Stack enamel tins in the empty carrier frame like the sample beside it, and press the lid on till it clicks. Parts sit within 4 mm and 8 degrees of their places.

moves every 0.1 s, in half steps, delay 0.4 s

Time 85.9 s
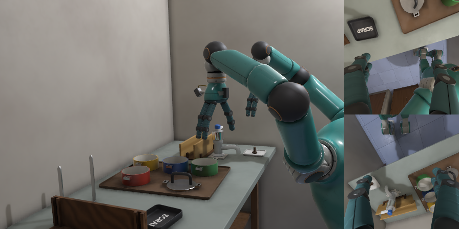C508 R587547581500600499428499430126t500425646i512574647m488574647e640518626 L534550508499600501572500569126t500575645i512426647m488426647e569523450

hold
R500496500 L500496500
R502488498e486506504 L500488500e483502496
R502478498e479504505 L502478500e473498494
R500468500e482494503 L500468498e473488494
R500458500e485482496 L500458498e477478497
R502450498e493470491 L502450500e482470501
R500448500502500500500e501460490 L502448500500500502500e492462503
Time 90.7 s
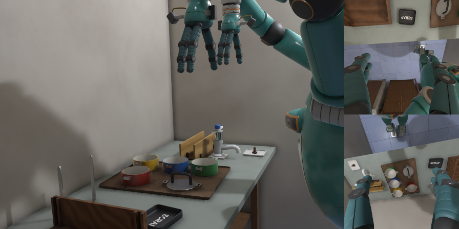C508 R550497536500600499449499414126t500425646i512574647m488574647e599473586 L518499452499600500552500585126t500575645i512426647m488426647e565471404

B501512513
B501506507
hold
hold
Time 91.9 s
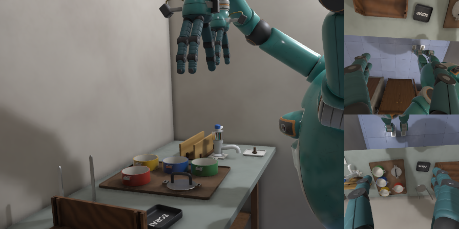C508 R539497516500600499458499409126t500425646i512574647m488574647e581473568 L516499429499600500543500590126t500575645i512426647m488426647e568471384

R500500500 E363517
E350519
E347519
E353518
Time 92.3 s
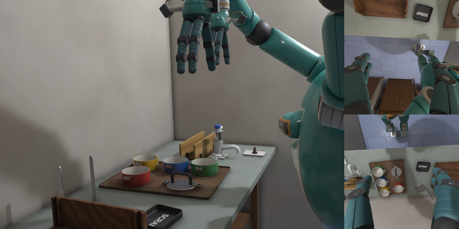C508 R539497516500600499458499409126t500425646i512574647m488574647e581473568 L516499429499600500543500590126t500575645i512426647m488426647e568471384

E371516
E397513
E430509
hold
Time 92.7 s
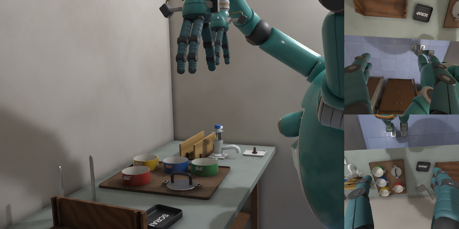C508 R539497516500600499458499409126t500425646i512574647m488574647e581473568 L516499429499600500543500590126t500575645i512426647m488426647e568471384

hold
hold
hold
hold
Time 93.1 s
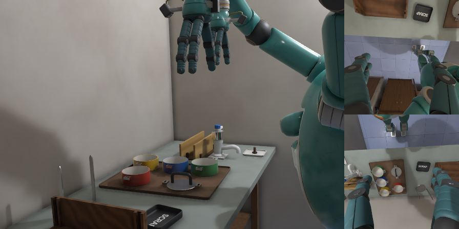C508 R539497516500600499458499409126t500425646i512574647m488574647e581473568 L516499429499600500543500590126t500575645i512426647m488426647e568471384

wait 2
R499516517500494500500e506502520
R494536537500488500500e515502540
R492558556500482500500e521508558
R492570565500476500500e528508564
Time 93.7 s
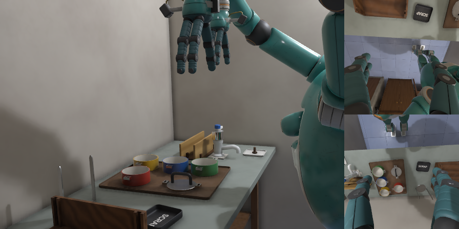C508 R539497516500600499458499409126t500425646i512574647m488574647e581473568 L516499429499600500543500590126t500575645i512426647m488426647e568471384

R492580569501476498500e521524565
R492580569500476500500e514538564
R490582568500476500500
R491578566500476500500
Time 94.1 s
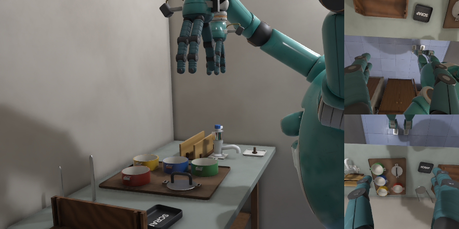C508 R538506525500600499468499405126t500425646i512574647m488574647e583474576 L516499429499600500543500590126t500575645i512426647m488426647e568471384

R490580568501476498500
R490578568500474500500
R492580569500474500500e521544545
R493580567500476500500
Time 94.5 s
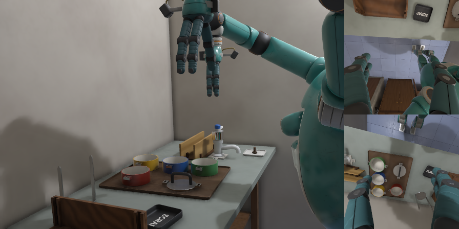C508 R536526542500600499488499401126t500425646i512574647m488574647e588484593 L516499429499600500543500590126t500575645i512426647m488426647e568471384

R491580566500476500500
R490580568500476500500
R492580569502476501500
R492580569502476501500
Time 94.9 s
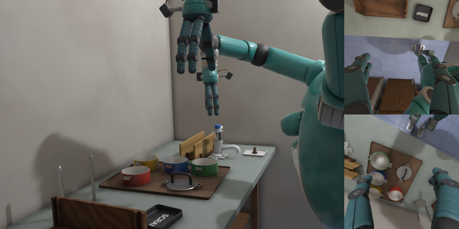C508 R534542555500600499505499400126t500425646i512574647m488574647e591493601 L516499429499600500543500590126t500575645i512426647m488426647e568470384

R492582569500476500500
R491584566500476500500
R492586560502478501500
R493586554502482501500
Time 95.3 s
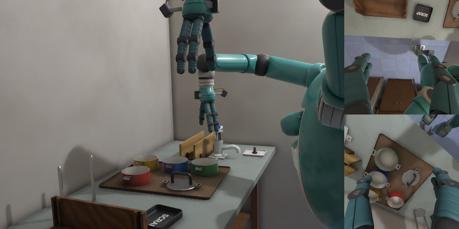C508 R532559570500600500524500403126t500425646i512574647m488574647e595503609 L516499429499600500543500590126t500575645i512426647m488426647e568470384

R496572538500486500500
R498554519500492500500
R499530506
hold
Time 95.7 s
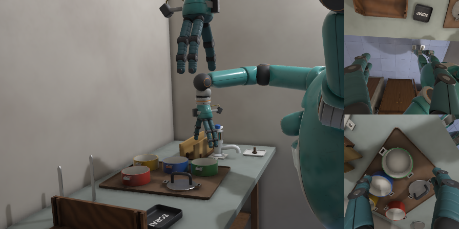C508 R530578584500600500540500408126t500425646i512574647m488574647e598513613 L516499429499600500543500590126t500575645i512426647m488426647e568470384

R500500500
hold
hold
hold
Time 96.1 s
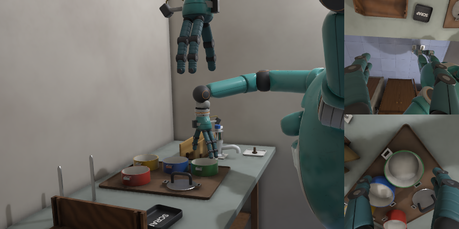C508 R529588588500600500544500410126t500425646i512574647m488574647e599520614 L516499429499600500543500590126t500575645i512426647m488426647e568470384

R501512494500498500500t500503501i500498501m500498501
R501528489t500509503i500493502m500493502
R502540492t500504501i500497501m500497501
R501540498t500512504i500490503m500490503
R500538500t500500499i500500499m500500499
R500532500t500510502i500492502m500492502
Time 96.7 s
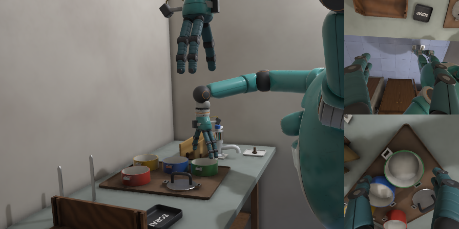C508 R529589588500600500545500410126t500426646i512573647m488573647e599520614 L516499429499600500543500590126t500575645i512426647m488426647e568470384

R500520500t500493497i500505498m500505498
Rt500493497i500505498m500505498
Rt500492497
hold
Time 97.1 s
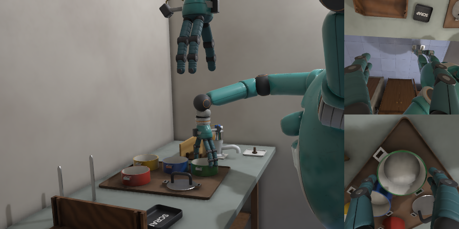C508 R530598587500600500545500411114t500435648i512566649m488566649e598526613 L516499429499600500543500590126t500575645i512426647m488426647e568470384

Rt500505499i500498499m500498499
R500500500t500514500i500489500m500489500
R501502498i500489500m500489500
Rt500508500i500489500m500489500
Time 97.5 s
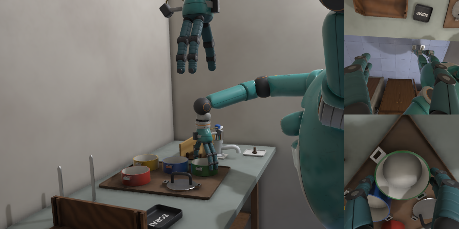C508 R530600587500600500545500411123t500430646i512570647m488570647e598526613 L516499429499600500543500590126t500575645i512426647m488426647e568470384

Rt500498501i500500501m500499500
Rt500506503i500496502m500496502
Rt500514503i500491502m500491502
R500496500t500516502i500489501m500489502
R500474500t500517501i500487501m500486501
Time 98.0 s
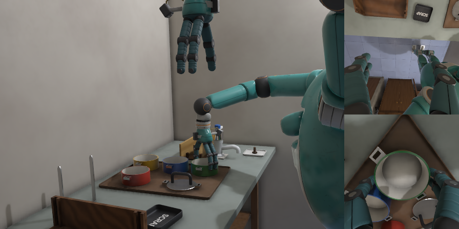C508 R530600586500600500545500411106t500437645i512561647m488561646e598527613 L516499429499600500543500590126t500575645i512426647m488426647e568470384

R499444502t500517501i500487501e503464504
R498418504500502500500i500486501m500486501
R498402508500504500500i500487501
R494400522500510500500
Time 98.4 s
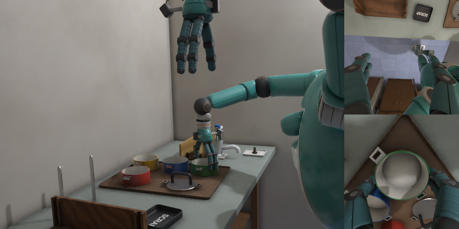C508 R530599586500600500545500411105t500439647i512561647m488561647e598526613 L516499429499600500543500590126t500575645i512426647m488426647e568470384

R490406540500518500500
R487424560500528500500
R483442574500534500500
R482462580501536498500
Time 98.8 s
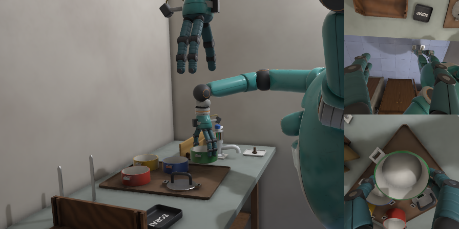C508 R530583587500600500544500410105t500439646i512560647m488561647e599518614 L516499429499600500543500590126t500575645i512426647m488426647e568470384

R482472582501536498500e489484490
R482476582502536501500
R481474579502536501500
R481474579502536501500
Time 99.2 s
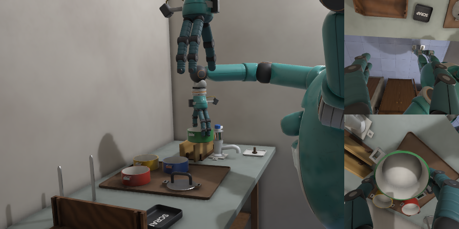C508 R527566600500600500526500403105t500439646i512560647m488561647e600511614 L516499429499600500543500590126t500575645i512426647m488426647e568470384

R484476576502534501500
R486482562502528501500
R490486546502522501500
R494492526
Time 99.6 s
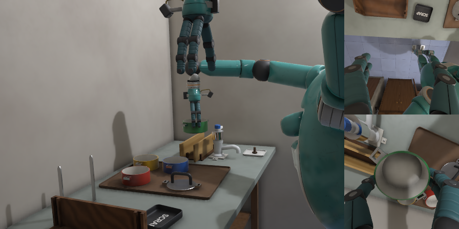C508 R522561617500600500498500400105t500439646i512560647m488561647e597508611 L516499429499600500543500590126t500575645i512426647m488426647e568471384

R498496508500504500500
hold
hold
hold
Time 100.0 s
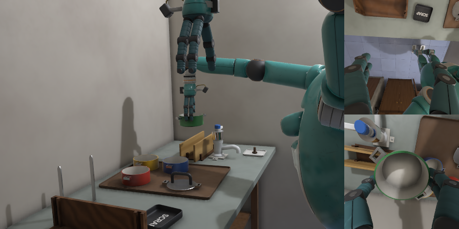C508 R519557631500600500477500403105t500439646i512560647m488561647e588508605 L516499429499600500543500590126t500575645i512426647m488426647e568471384

B503503505
B508508515
B513514527
B518521537
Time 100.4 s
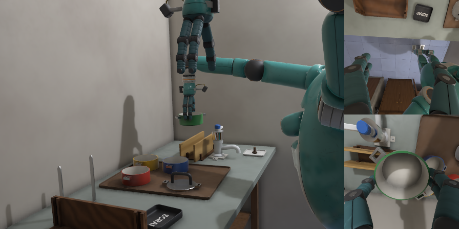C508 R519556632500600500475500403105t500439646i512560647m488561647e587508603 L516499429499600500543500590126t500575645i512426647m488426647e568471384

B522526545
B525530552
B528533558
B530536562
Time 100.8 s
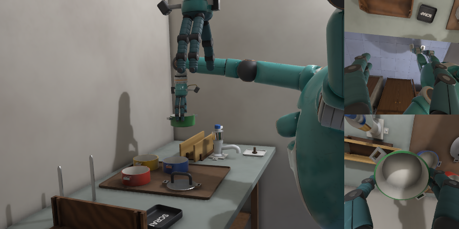C508 R506556624500600500481500402105t500439646i512560647m488561647e578508600 L514499421499600500538500593126t500575645i512426647m488426647e569471380

B530537564
B530538565
R501498499501500501500 B529536562
B528534559
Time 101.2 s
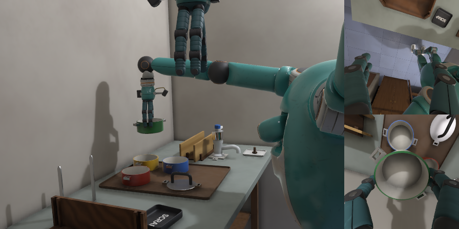C508 R470556594500600500497500400105t500439646i512560647m488561647e547508584 L511499395499600500522500598126t500575645i512426647m488426647e571471365

B525530554
B522526546
B518521538
B514515528
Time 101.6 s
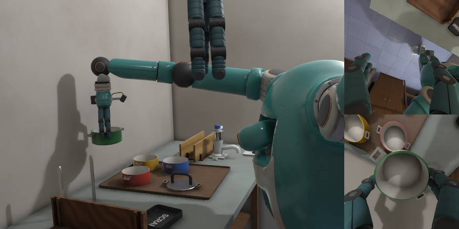C508 R430556546500600500518500402105t500439646i512560647m488561647e504508549 L513499361499600500501500600126t500575645i512426647m488426647e580471342

B509510518
hold
hold
hold
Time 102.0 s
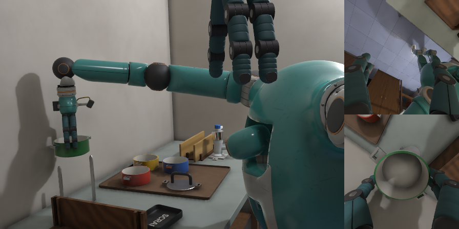C508 R413557516500600501530501405105t500439646i512560647m488561647e486508529 L518500342499600500489500599126t500575645i512426647m488426647e587471332

hold
Rt500516501m500485502
hold
hold
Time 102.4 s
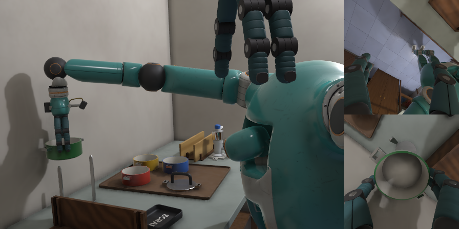C508 R412556514500600500531501405105t500439646i512560647m488561647e485508526 L519499341499600500487500599126t500575645i512426647m488426647e587471331

hold
R522504493
R542510488
R544524491499500503500
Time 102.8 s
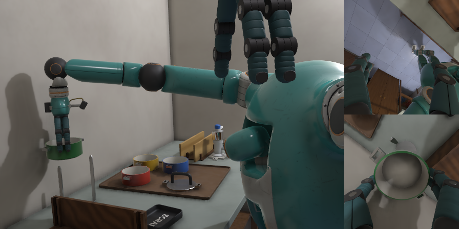C508 R412557514500600500531500405105t500439646i512560647m488561647e485508527 L519499341499600500487500599126t500575645i512426647m488426647e587471331

R533536493
R517544494
R505546497
R500540500
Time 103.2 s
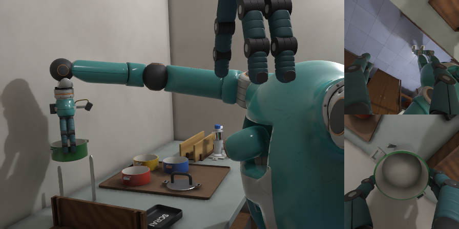C508 R417558512499600501531501405105t500439646i512560647m488560647e487508535 L519499341499600500487500599126t500575645i512426647m488426647e587471331

R500526500
R500512500
R500504500
hold
